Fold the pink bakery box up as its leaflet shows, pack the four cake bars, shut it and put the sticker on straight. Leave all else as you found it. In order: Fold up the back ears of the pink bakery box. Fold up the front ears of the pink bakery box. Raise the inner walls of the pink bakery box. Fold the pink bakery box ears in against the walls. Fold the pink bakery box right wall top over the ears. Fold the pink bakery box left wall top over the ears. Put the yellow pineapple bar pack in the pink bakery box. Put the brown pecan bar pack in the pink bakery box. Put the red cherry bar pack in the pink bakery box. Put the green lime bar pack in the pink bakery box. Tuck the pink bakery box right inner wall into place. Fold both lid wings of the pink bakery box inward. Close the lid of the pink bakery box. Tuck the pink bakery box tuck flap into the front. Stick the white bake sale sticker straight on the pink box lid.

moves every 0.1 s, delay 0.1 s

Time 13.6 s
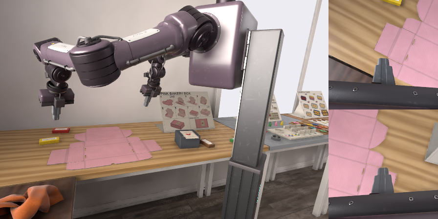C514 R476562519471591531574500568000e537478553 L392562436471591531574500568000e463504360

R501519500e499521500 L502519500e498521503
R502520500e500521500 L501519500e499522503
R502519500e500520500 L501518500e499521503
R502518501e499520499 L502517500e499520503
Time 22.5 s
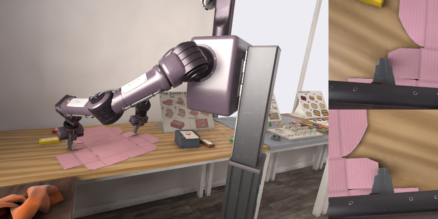C514 R457610544472591532575499567000e535509551 L383609477471591531574501567000e456536401

R494482493 L508482506
R492482491 L510482508
R490483489 L512483510
R488485487 L514486512
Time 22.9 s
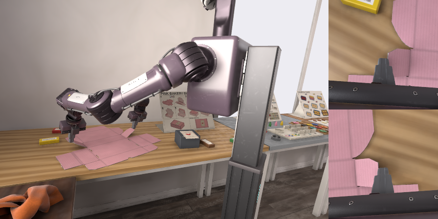C514 R454602542472591532575499566000e533505549 L386602479471590531574501567000e455536400

R487489486 L516490513
R486496486 L516497514
R485502486 L517503514
R484504486 L519506515
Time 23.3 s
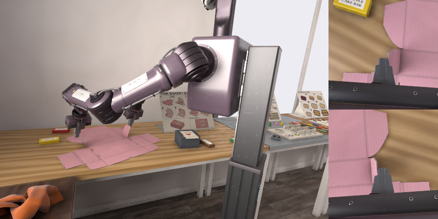C514 R448600536472591531574500567000e528505544 L392599485471591531574500567000e456537401

R484503484499500501500 L520504517501500499500
R485502484497500504500 L521504516503500496500
R486504485496500506500 L519504514505500495500
R486507487495500507500 L517507514506500494500
